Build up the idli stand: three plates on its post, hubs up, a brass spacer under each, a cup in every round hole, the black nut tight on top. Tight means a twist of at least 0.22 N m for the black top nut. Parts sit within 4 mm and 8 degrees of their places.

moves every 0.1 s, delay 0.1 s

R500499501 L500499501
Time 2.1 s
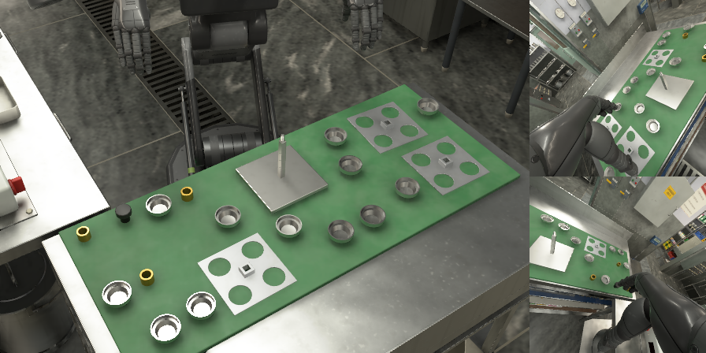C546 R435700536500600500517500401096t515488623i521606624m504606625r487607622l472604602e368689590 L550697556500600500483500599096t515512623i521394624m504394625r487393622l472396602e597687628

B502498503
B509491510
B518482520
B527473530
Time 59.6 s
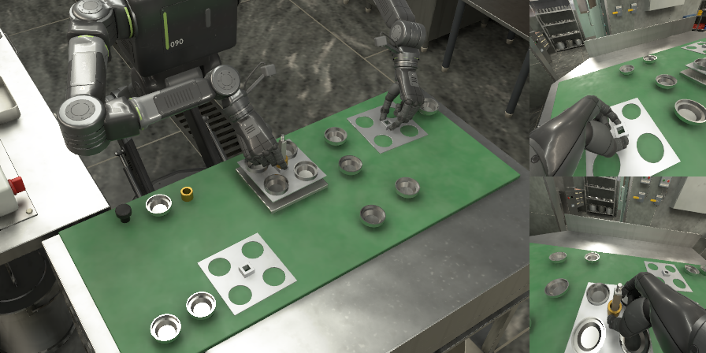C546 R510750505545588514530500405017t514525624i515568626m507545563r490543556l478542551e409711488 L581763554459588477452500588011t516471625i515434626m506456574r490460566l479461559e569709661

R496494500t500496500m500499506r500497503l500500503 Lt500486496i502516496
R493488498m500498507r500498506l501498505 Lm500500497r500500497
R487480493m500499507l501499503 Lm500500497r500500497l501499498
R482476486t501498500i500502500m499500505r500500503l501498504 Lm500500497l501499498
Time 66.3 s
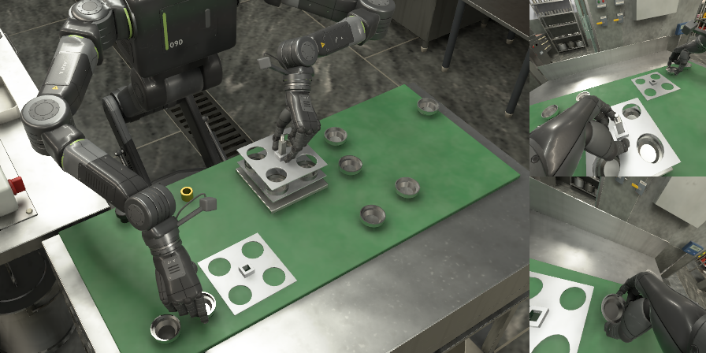C546 R470761416520598506530500405033t515514624i515579626m506543573r490540564l479539558e392709487 L511744506461588475446500584020t516477625i515429626m507456565r490459557l478459552e569713599

R502489506m500500497r500500497l500500498 L520475503501500498500t499501500m500500506r500500503l500500502
R506484514500500500500t500508500m500500497l500500498 L530479494502500497500t499507500i499495500r500500502l500500502
R511480524m500500497r500500497l500501498 L540488483503500495500t499512500i499489500
R517478534 L546499474504500494500t500514500i500487500r500500502e498491493
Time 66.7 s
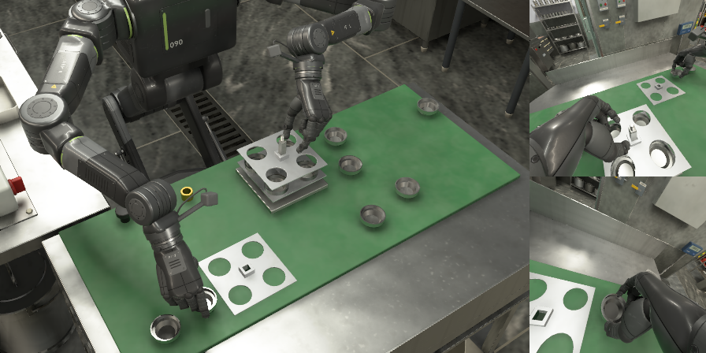C546 R471758418520598506530500405033t515514624i515579625m506543569r490540561l479539555e391708487 L519736506463590476446500584024t515480625i515426626m507456573r490460562l478461556e570708601

R520477542m500500497r500501498l500501498 L547506468504500493500r500500502l500500502e495493486
R523477547 L545512466504500493500r500500502
R524478550 L543516466505500492500r500500502
R524480550m500501499r499501499l500501499 L542518466504500492500l501500501
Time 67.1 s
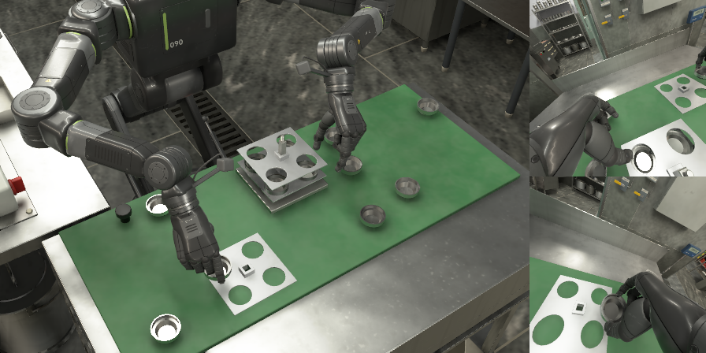C546 R479750433520598506530499405032t515514625i515579625m506543566r491540558l479540553e389704487 L538738494471594481446500584043t515493625i515413626m507456574r490460564l478461559e569706597

R524482550 L540520466504500493500r500500501
R525483551 L536522469503500494500
R525485551 L530521474502500494500e484503475
R525485552 L521517482
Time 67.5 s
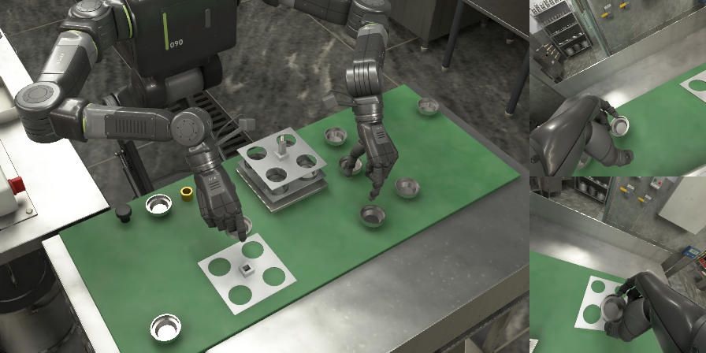C546 R490742456520598506530499405033t515514625i515579625m506544565r490541558l478541552e395699487 L556748479480597488446499584044t515494625i515413626m507456574r490460566l479461559e561708583

R524486551 L512510490
R525487552 L504506496500500499500
R524490551
R522495547
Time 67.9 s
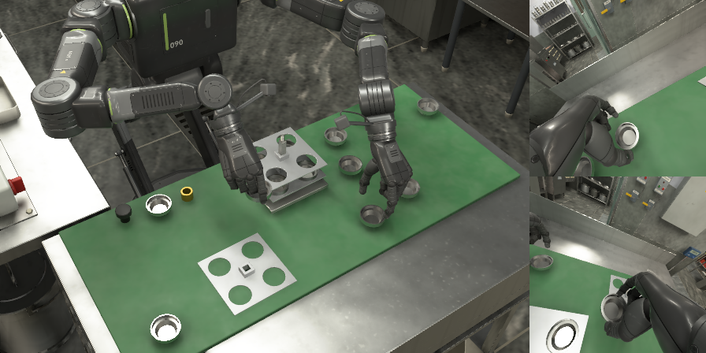C546 R499738474520598506530499405033t515514625i515579625m506544565r490541558l478541552e402697487 L561752475482598489447500585044t515494625i515413626m507456574r490460566l479461560e559709580

R519498540
R513502527
R507505516
hold
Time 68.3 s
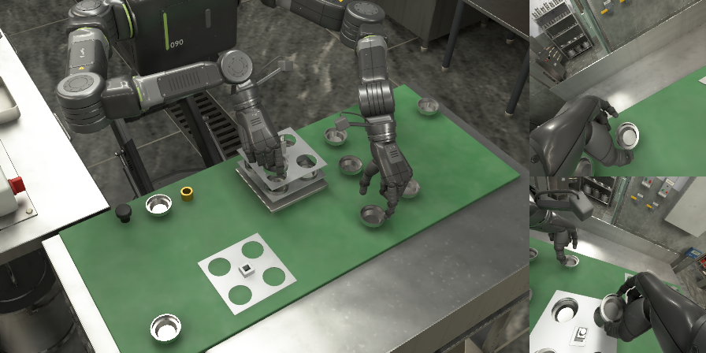C546 R507737490520598506530499405033t515514625i515579625m506544565r490541558l478541552e414696488 L561752475483598489447500585044t515494625i515413626m507456574r490460566l479461560e559709580

R500501502
hold
R499499501
hold
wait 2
